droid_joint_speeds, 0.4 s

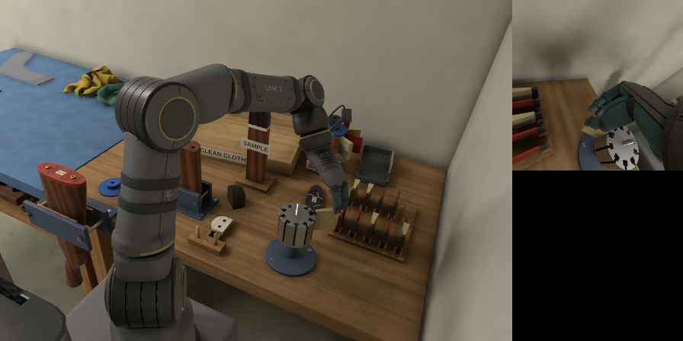R joints -31 15 -49 98 -26 83 137, 396 -194 147, 20 -22 -96, -81 -59 -3, 12, tips 13 26 105, 19 50 106, 3 51 105. Torso joints 441. Base. Camera -220 -282 636, 75 32 -58, 44 -90 6

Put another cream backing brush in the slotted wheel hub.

[0.84, 0.45, 0.27, -0.60, 0.31, -0.58, -1.74, 0.68, 0.000, -0.009, -0.001, -0.002, 0.014, -0.003, 0.000, 0.012, 0.000, 0.000, 0.000, 0.000, 0.000]
